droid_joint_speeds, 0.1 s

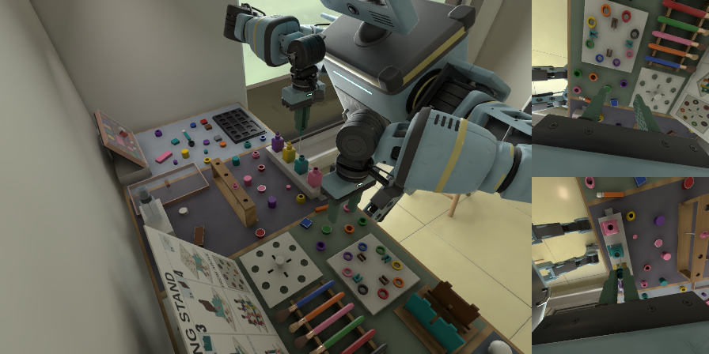R joints 139 13 -87 118 108 -88 9, 341 6 211, 0 0 -100, 100 9 0, 11. L joints 151 66 -112 126 -77 88 -27, 410 303 172, 0 0 -100, 100 10 0, 48. Torso joints 346. Base. Camera 728 602 666, -30 -67 -68, -90 43 -3

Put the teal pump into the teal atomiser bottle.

[-0.02, -0.07, -0.07, 0.07, -0.07, 0.09, 0.11, 0.93, 0.01, 0.02, 0.01, 0.01, 0.00, 0.01, 0.00, 0.56, -0.003, 0.000, 0.000, 0.00]
